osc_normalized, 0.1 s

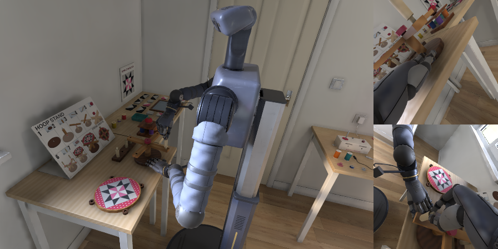R 333 -110 1029, 0 0 -100, 26 97 0, 0, tips 15 37 124, 16 57 125, 6 45 64, -10 42 58, -22 41 52. L 332 -38 825, 25 -20 -95, -72 61 -32, 30, tips 56 -104 74, 27 -143 97, 5 -153 102, -17 -145 98, -40 -124 84. Base. Camera 23 831 1650, 19 -86 -48, -96 -26 8

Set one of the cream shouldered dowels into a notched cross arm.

[0.000, 0.000, 0.000, 0.000, 0.000, 0.000, 1.00, 0.000, 0.000, 0.000, 0.000, 0.000, 0.000, 0.000, 0.000, 0.000, 0.000, 0.000, 0.000, 0.000, 0.000, 0.000, 0.000, 0.000, 0.000, 0.000, 0.000, 0.000, 0.69, 0.000, 0.000, 0.000, 0.000, 0.000, 0.000, 0.000, 0.000, 0.000, 0.000, 0.000, 0.000, 0.000, 0.000, 0.000, 0.000, 0.000, 0.000]
